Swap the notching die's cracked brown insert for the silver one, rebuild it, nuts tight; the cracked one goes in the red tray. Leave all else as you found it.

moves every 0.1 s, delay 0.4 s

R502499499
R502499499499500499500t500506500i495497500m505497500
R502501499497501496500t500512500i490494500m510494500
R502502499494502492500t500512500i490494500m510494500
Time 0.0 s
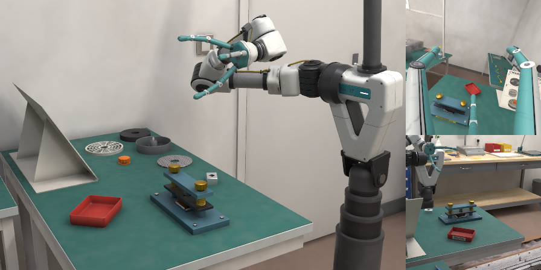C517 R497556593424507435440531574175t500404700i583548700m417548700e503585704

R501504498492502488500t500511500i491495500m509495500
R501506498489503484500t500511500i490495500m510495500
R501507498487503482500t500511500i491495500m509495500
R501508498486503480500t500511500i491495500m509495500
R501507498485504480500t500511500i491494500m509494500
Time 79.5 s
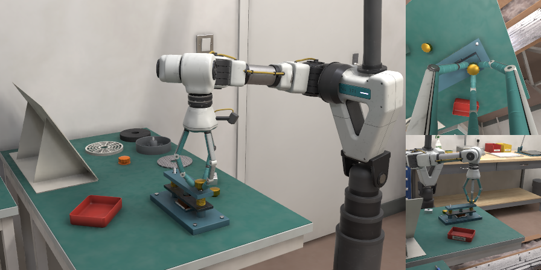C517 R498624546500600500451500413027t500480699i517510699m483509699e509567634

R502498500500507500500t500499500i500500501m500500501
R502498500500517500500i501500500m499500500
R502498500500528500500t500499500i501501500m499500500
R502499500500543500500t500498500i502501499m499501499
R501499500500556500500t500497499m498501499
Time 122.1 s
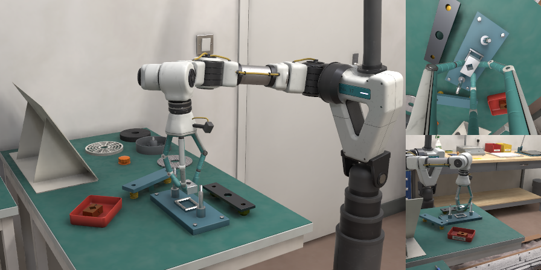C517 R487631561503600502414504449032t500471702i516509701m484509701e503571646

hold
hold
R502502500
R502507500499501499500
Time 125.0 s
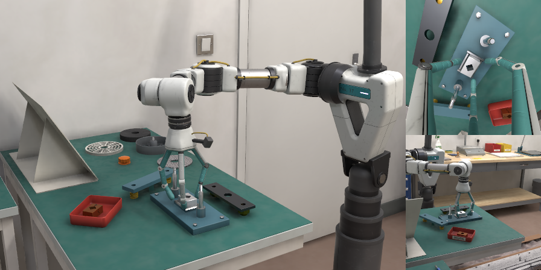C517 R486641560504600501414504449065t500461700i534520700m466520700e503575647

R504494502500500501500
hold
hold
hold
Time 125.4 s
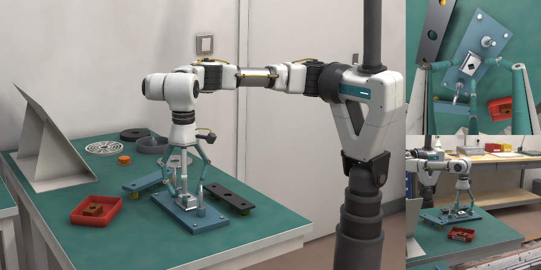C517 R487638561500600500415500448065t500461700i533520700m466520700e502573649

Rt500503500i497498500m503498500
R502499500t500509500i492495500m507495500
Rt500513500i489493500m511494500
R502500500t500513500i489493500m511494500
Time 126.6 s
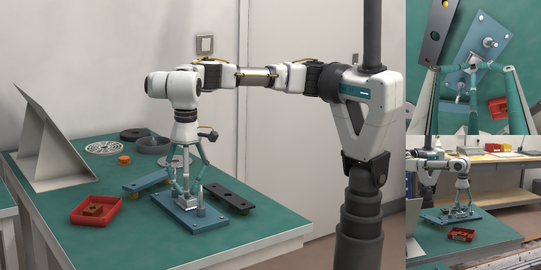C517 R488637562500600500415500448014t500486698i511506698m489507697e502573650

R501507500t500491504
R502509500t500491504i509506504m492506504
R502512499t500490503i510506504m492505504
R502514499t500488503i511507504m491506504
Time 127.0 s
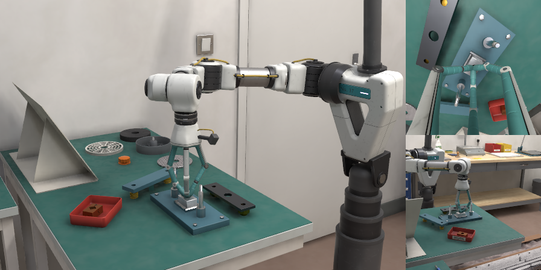C517 R488639562500600500415500448000t500494696i504502695m495502695e502574650

R502516499t500487504i513509505
R502518500501500499500t500486504i514510505m489507505
Rt500485504i514510505m489509505
Rt500484505i514510506m488510506
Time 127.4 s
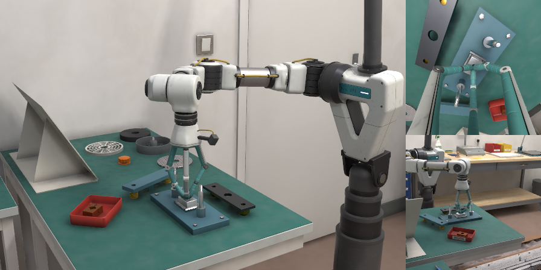C517 R488639562499600499415499448003t500492697i506503697m492504697e502574650

Rt500483505i514510506m487510506
Rt500482505i514510506m486511506
Rt500481505i515510506m485512506
Rt500480505i515511507m484513507
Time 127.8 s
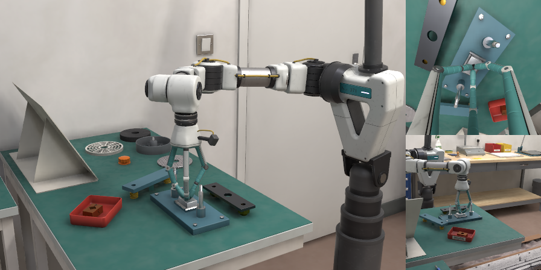C517 R488640561499600499414499448006t500491698i509505697m492503697e502574650

Rt500479505m484513507
Rt500478505i515511507m484513507
R503515501t500471504i519514506m479516506
R503508501t500465504i525518505m473520505
R502497501t500465502i532520503m467522503
R500482501t500494498i538520501m462522501
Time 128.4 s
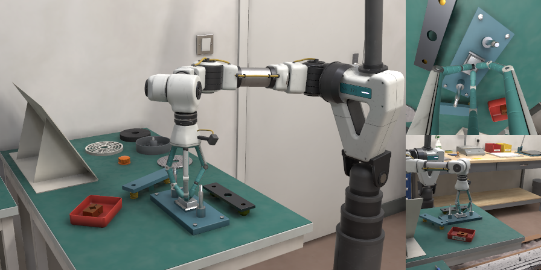C517 R488639561499600498414499448011t500490698i512506698m489505698e502574649

R504465503t500501497i525512497m466519498
R514443505t500499498i503500497m495500497
R528446511i493494499m508493499
R541464515500499500500t500497500i492494500m512491500
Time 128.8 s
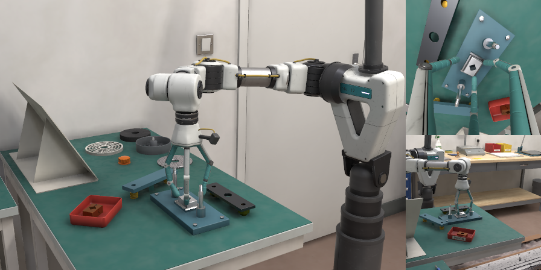C517 R488639562500600500415500448078t500452702i537524703m464524702e502574649

R552486520
R557503522500498500500i498499500m503498500
R554516521
R543525517i499500500e496511513
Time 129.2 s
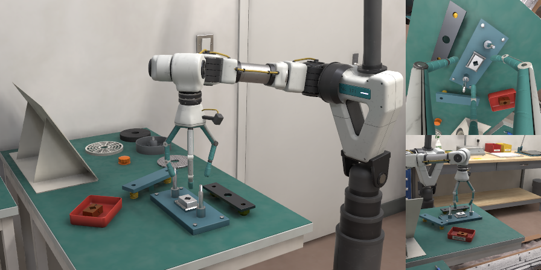C517 R493625563500600500415500448091t500451699i546526700m453528699e503568650

R530527511
R517524506
R508518502
hold
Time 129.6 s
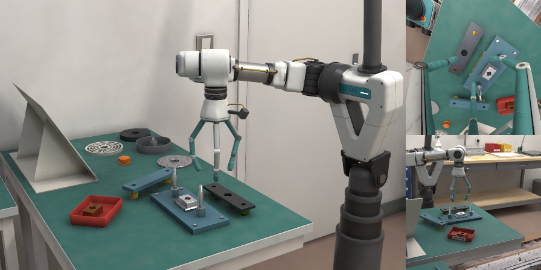C517 R509625570499600499415499447085t500452699i543524700m458525699e501568657

R502504500
hold
hold
hold
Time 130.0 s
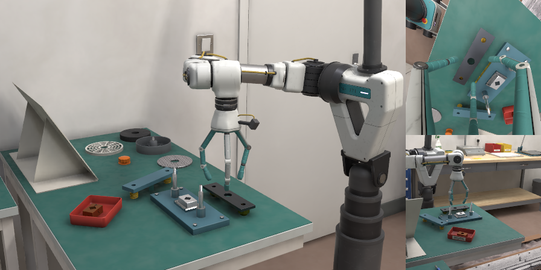C517 R514633572500600500416500446085t500452699i542524700m458525699e500571659

R501506499
R501512499
R501520500
R501524500
R501522500
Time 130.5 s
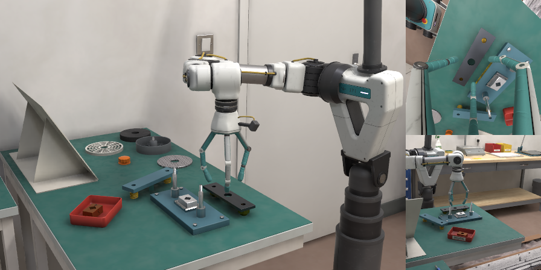C517 R515634572500600500416500446085t500452699i542524700m458525699e500571659

R501517500
R502511500
hold
hold
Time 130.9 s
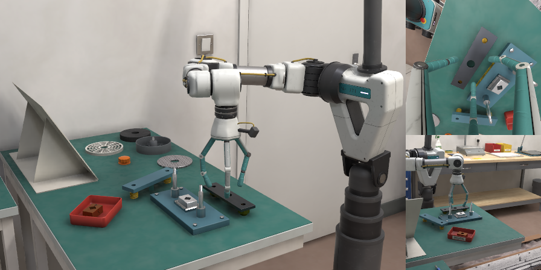C517 R514639572500600500416500446085t500452699i542524700m458525699e500574660

hold
hold
R501499499t500518500i489493500m512493500
hold
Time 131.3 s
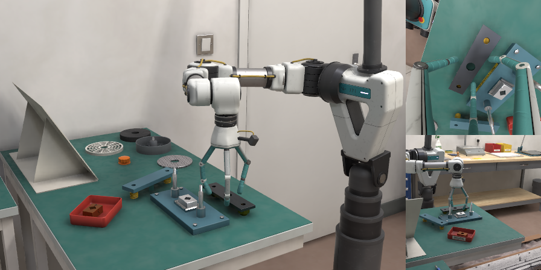C517 R515644572500600500416500446085t500452699i542524700m458525699e500576660

Rt500518500
Rt500516499i493495499m507495499
Rt500518498i490492498m508492499
Ri488489497m510489498
Ri486484497m511484498
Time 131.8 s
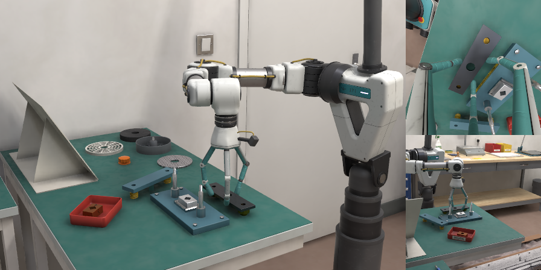C517 R515644572500600500416500446066t500463700i535521700m466521700e500576660

Ri485480496m512480497
Ri486476495m513477496
hold
hold
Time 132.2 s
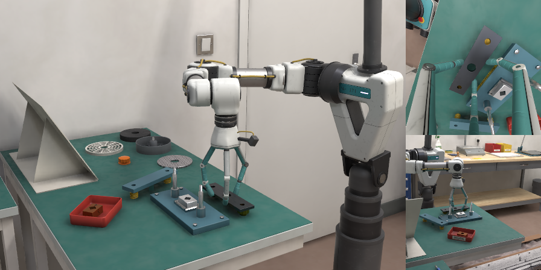C517 R514644572500600500416500446062t500467701i533523700m468522700e500576660

hold
R502499500
R502494500
R501486500
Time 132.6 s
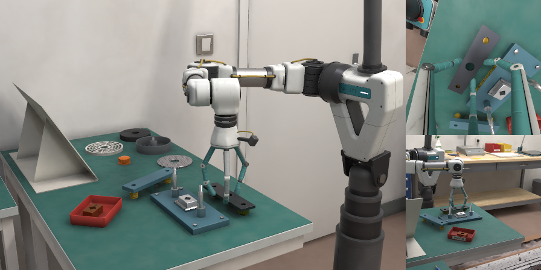C517 R514644572500600500416500446059t500462702i530517700m469517700e500576660

R499475499
R494465497500500500500
R484458492
R473457488501500499500
R463457483501501499500
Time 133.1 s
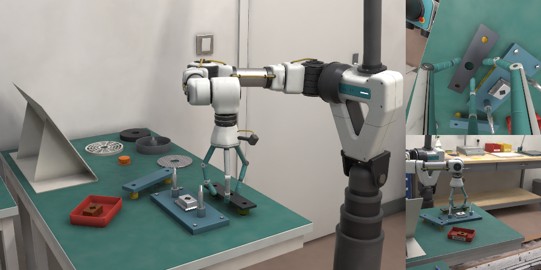C517 R514642572500600500416500446059t500460702i529515700m470515700e500576660

R458459482
R456460481501501499500
R455464481
R459475483501501500500
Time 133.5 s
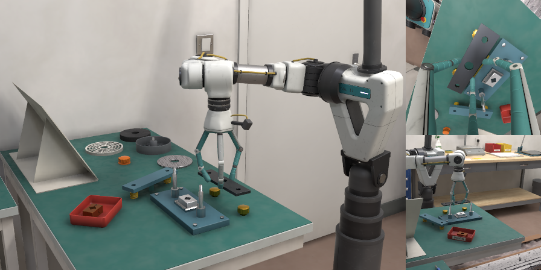C517 R508630570501600500416501446058t500460702i529515699m470515700e501571658

R466489486
R479501491
R489508495
R497508498
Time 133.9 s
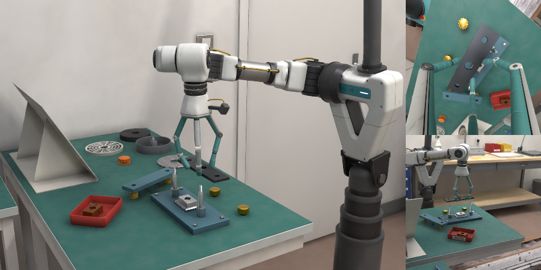C517 R496620564502600501415503447058t500460702i529515699m470515700e503565650

hold
hold
hold
hold
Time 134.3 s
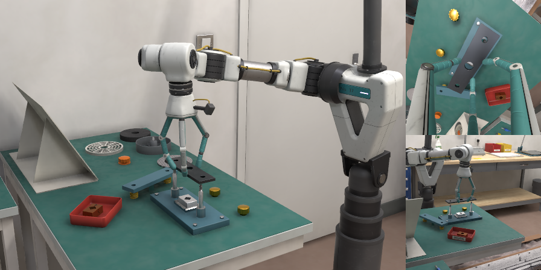C517 R487620561502600502415503448058t500460702i529515699m470515700e505564645

hold
hold
R503497500
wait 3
R500500500500500499500
R499504500
R499507500
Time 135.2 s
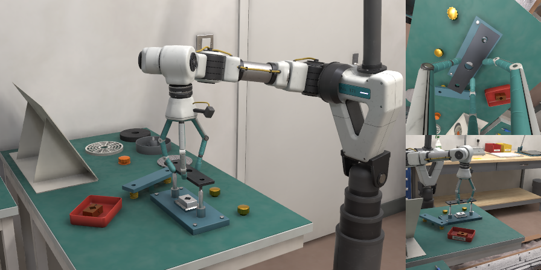C517 R486621560502600502415502448058t500460702i529515699m470515700e505565645

R500510500
R501513500
R501518500
R502521500
R502523500
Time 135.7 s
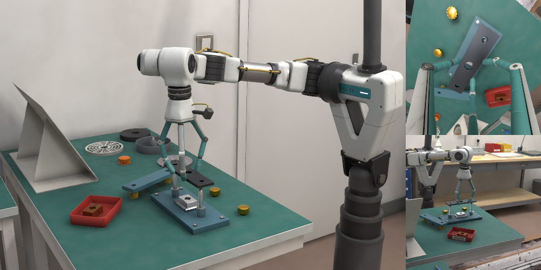C517 R486622560503600502415503448058t500460702i529515699m470515700e505566645

R502523500
R502522500
R502518500
R502514500
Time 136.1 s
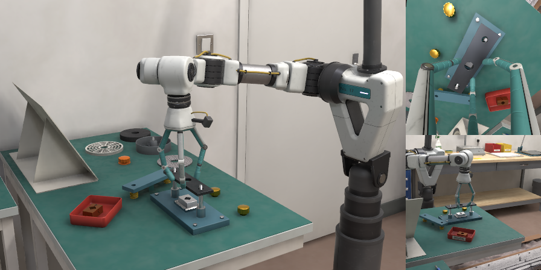C517 R486628560503600502415503448058t500460702i529515699m470515700e504569645

R502507500
hold
hold
R501501500t500517497i502502500m499503499
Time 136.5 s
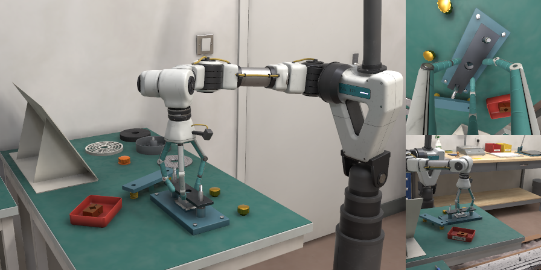C517 R486636560503600502415503448058t500460702i529515699m470515700e503573646

Rt500506499i501501500m500501500
Rt500499500i500499500m500499500
R500499500t500497500i500497500m500497500
R501492500t500497500i501498500m499498500
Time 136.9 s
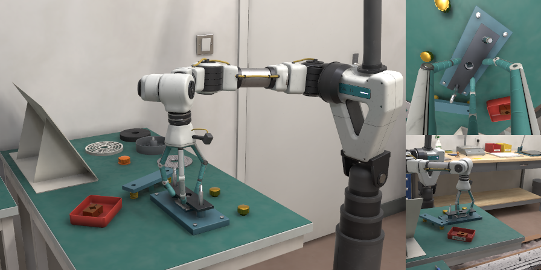C517 R486638560503600502415503448058t500460702i529515699m470515700e503574646

R502482501500501500500t500497500i502500500m498500500
R499469505500504500500t500495500i505502500m493502500
R494459512500509501500t500493499i510506500m489506500
R484459526500521501500t500495498i510507500m490507500
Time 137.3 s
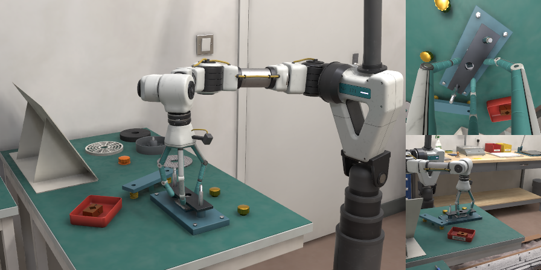C517 R486639560503600502415503448062t500458702i530517700m469517700e503574646

R475464540500534501500t500498498m495505499
R469470549500544501500
R467476553501548501500t500501500e494488542
R466484553501546501500t500501500
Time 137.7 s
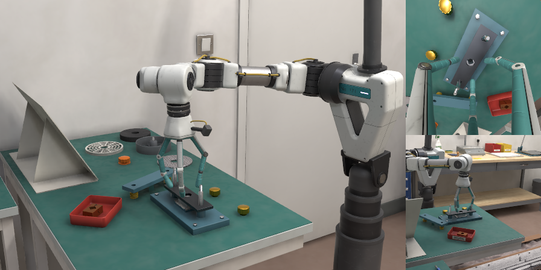C517 R485631562503600502413503451074t500453702i536519700m463519700e503571647

R466495554501543501500
R465507554500543502500
R466516553500545502500
R471523545500540501500
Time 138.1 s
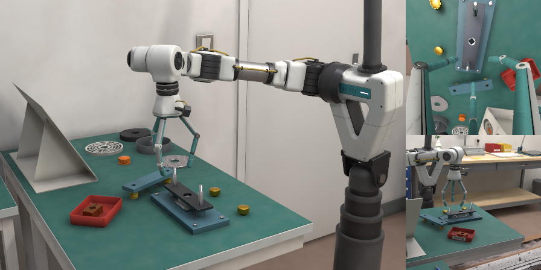C517 R476621575502600501400502490085t500451700i542524700m458524699e501566658

R479527534500531501500
R488525521500519500500
R495522510
R499513503
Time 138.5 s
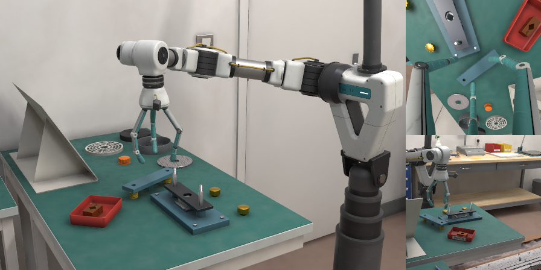C517 R466621590501600500405501532084t500452700i542524700m458524699e500566672

R501507501
hold
hold
hold
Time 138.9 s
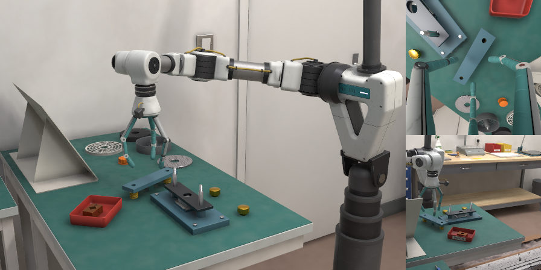C517 R458630601501600500421501561084t500452700i542524700m458524699e499570680

hold
hold
R502504499
R502511498501499501500
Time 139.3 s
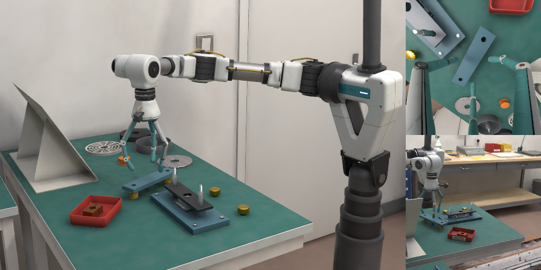C517 R458632601501600500422501563084t500452700i542524700m458524699e499571680

R502519498
R502523499
R501521499
R501516500
R501510500
hold
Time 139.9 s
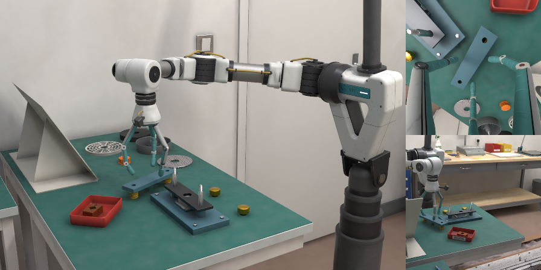C517 R458637601500600501421500562084t500452700i542524700m458524699e499572680

hold
hold
hold
hold
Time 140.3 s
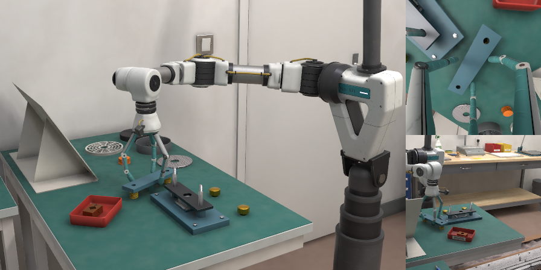C517 R458642601500600501421500562084t500452700i542524700m458524699e499575680

hold
R501498499
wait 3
Rt500513500i489494500m511494500
Rt500520500
Rt500520500
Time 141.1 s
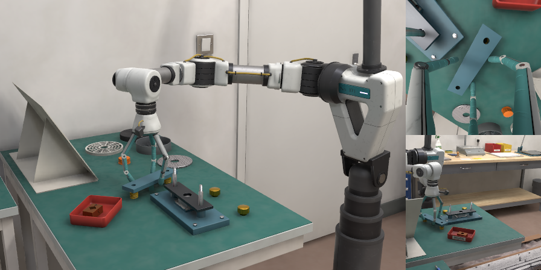C517 R458642601500600501421500562084t500452700i542524700m458524699e499575680

Rt500518499i495497500m505497500
Rt500522497i493494499m507494500
Rt500525495i491490499m509490500
Rt500528493i489485498m511485499
Ri488479496m513480497
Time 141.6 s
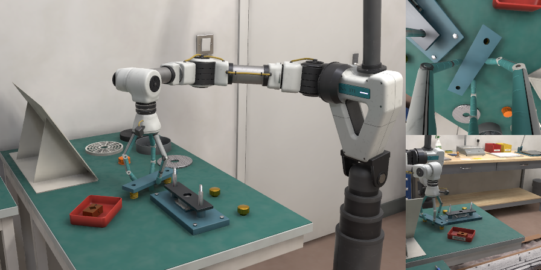C517 R458642601500600501421500562064t500464701i534521700m466521699e499575680

Ri487475495m514476495
hold
hold
hold
hold
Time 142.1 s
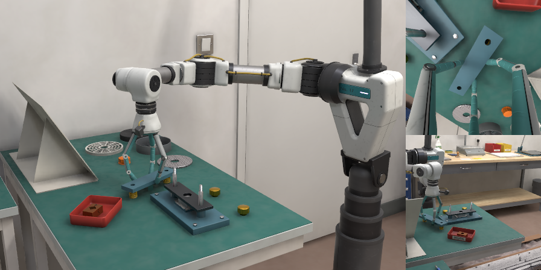C517 R458642601500600501421500562061t500467701i532522700m468522701e499575680

R502493499t500512498i498496499m501495499
R502486499t500520495i496493498m502492497
R503475498t500527493i494490497m503488496
R505464495499498500500t500528493i492484496m505483495
R511454489499491500500t500528492i491479495m507479495
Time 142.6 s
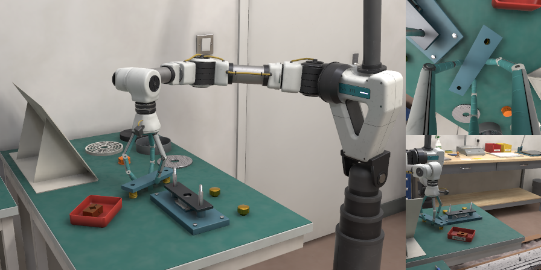C517 R458642601500600501421500562061t500467701i533521700m468522700e499575680

R516448481500483500500i491473495m510474496
R520447475500477500500
R524446470500474500500
R526451467500472499500
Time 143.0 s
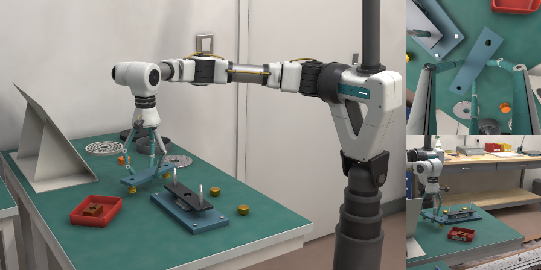C517 R458636600500600500421500561062t500468701i532524699m467523698e499573680

R528457464500470499500
R530466461500467499500
R532474458500464499500
R534480456500461499500
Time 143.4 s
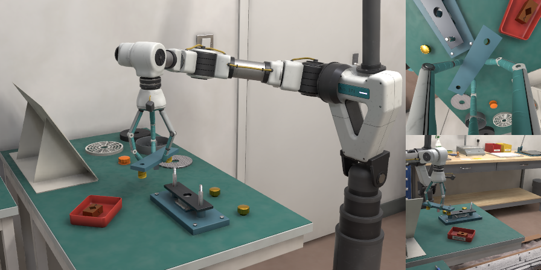C517 R464621592500600500408500540061t500465701i532520699m467519699e499567673

R535484455500460499500
R535487455500460499500
R533490457499461499500
R528497464499468499500
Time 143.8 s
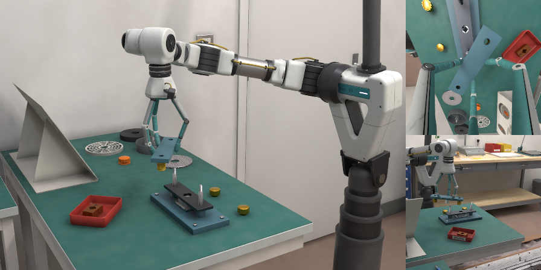C517 R473611580501600501400501505061t500465701i532520699m467519699e501561662

R520505474499477499500
R513511485
R507512494500494500500e500507496
R504508499500498500500e499505498
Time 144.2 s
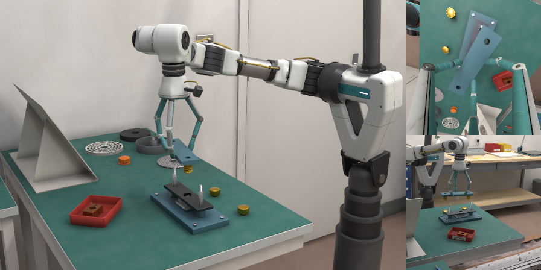C517 R483608566502600501408502462061t500465701i532520699m468519699e505559649

Re500501501
R502498500
hold
hold
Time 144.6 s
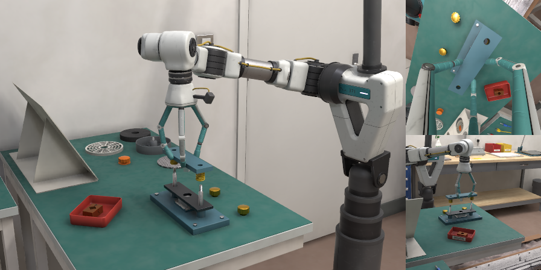C517 R487613561502600501415502448061t500465701i532520699m468519699e506561644

hold
R501499500
R501503500
R501506500
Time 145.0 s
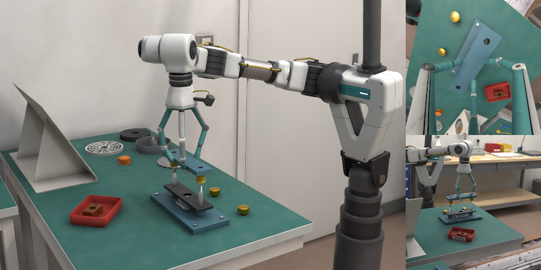C517 R487614561502600501415502448061t500465701i532520699m468519699e505561645

R502508500
R502510500
R503514501
R502517501
R502519501
